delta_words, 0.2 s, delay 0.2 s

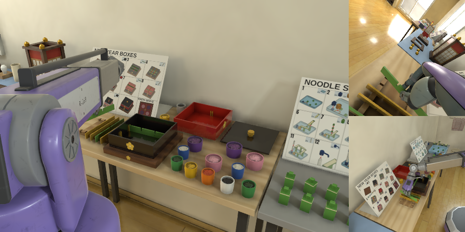R -328 528 1083, 1 100 0, -88 0 48, 0, tips 16 39 122, 21 55 121, 4 52 124, -13 48 119, -28 50 106. Base. Camera 619, 0 45 89, 100 0 0

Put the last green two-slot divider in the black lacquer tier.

R right 33 up 28 near 24 cw 16 open 1t501512495i500495499m500496498r500498500l500500500 B500500500
